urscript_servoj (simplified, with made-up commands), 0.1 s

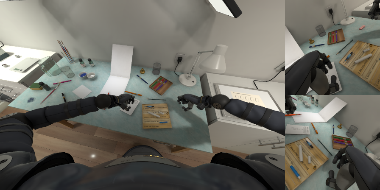R joints 34 78 -65 117 70 -26 19, 422 -256 132, -9 28 -96, 91 42 4, 10, tips 17 29 106, 18 65 108, 6 44 74, -10 40 66, -21 39 60. L joints 44 51 -76 123 33 -48 58, 422 74 132, -9 -28 -96, -90 43 -4, 11, tips 17 -29 106, 18 -65 108, 6 -43 74, -10 -40 66, -21 -39 60. Torso joints 749. Base. Head 0 55. Camera 122 0 699, 57 0 -82, 0 -100 0
right: servoj([0.5894, 1.3577, -1.1377, 2.0473, 1.2277, -0.4596, 0.3248])
right: rq_move(227)
right: set_thumb([0.017, 0.029, 0.106])
right: set_index([0.018, 0.065, 0.108])
right: set_middle([0.006, 0.044, 0.074])
right: set_ring([-0.010, 0.040, 0.066])
right: set_little([-0.021, 0.039, 0.060])
left: servoj([0.7733, 0.8916, -1.3283, 2.1432, 0.5802, -0.8433, 1.0191])
left: rq_move(227)
left: set_thumb([0.017, -0.029, 0.106])
left: set_index([0.018, -0.065, 0.108])
left: set_middle([0.006, -0.043, 0.074])
left: set_ring([-0.010, -0.040, 0.066])
left: set_little([-0.021, -0.039, 0.060])
set_torso([0.749])
set_base([0.000, 0.000, 0.0000])
set_head([0.0006, 0.9672])

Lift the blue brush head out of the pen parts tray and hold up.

right: servoj([0.6391, 1.3312, -1.1571, 1.9943, 1.4860, -0.5254, -0.0458])
right: rq_move(226)
right: set_thumb([0.017, 0.028, 0.106])
right: set_index([0.018, 0.066, 0.108])
right: set_middle([0.006, 0.044, 0.075])
right: set_ring([-0.010, 0.041, 0.066])
left: servoj([0.7059, 0.7715, -1.3050, 2.1070, 0.3708, -0.9771, 1.1573])
left: set_thumb([0.018, -0.029, 0.106])
left: set_ring([-0.010, -0.040, 0.067])
set_base([0.000, 0.000, -0.0002])
